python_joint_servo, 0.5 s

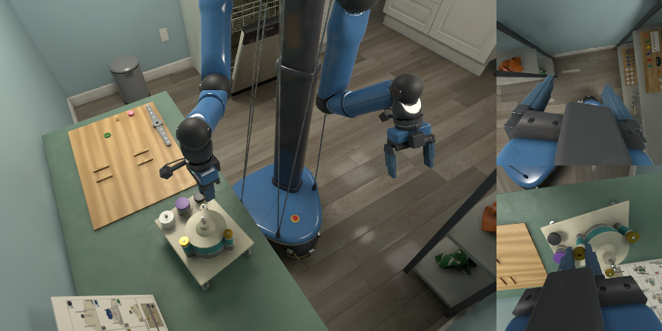R joints -26 36 80 0 -114 -128, 576 31 205, 4 2 -100, 44 90 3, 23. L joints 58 -9 145 0 -109 -18, 254 498 237, 24 40 -88, 66 -73 -15, 94. Torso joints 809. Base. Camera 935 401 930, -53 -34 -78, -50 87 -4
right.servo_j([-0.461, 0.627, 1.401, -0.002, -1.984, -2.230])
right.gripper.move(0.023)
left.servo_j([1.014, -0.153, 2.538, -0.003, -1.898, -0.316])
left.gripper.move(0.094)
torso.move(0.809)
base.move(0.000, 0.000, 0.000)

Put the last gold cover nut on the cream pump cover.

right.servo_j([-0.462, 0.657, 1.308, -0.003, -1.960, -2.238])
right.gripper.move(0.013)
left.servo_j([1.017, -0.152, 2.537, -0.001, -1.898, -0.318])
